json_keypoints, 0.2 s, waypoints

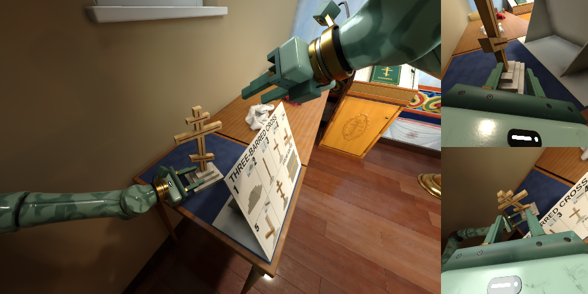R 495 -61 390, 51 58 -63, 44 -81 -39, 46. L 526 101 81, 67 -70 -26, -74 -58 -34, 46. Base. Camera 172 3 529, 75 3 -66, 4 -100 0
{"right": {"points": [434.0, -130.1, 466.5, 480.7, -33.7, 403.1, 509.8, -87.4, 377.5]}, "left": {"points": [445.8, 184.8, 112.3, 501.6, 82.0, 69.7, 550.4, 120.3, 92.3]}, "base": [0.0, 0.0, 0.000]}

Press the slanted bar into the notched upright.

{"left": {"points": [453.8, 200.6, 108.6, 506.9, 92.4, 77.4, 557.0, 132.8, 92.5]}, "base": [0.1, 0.1, 0.000]}
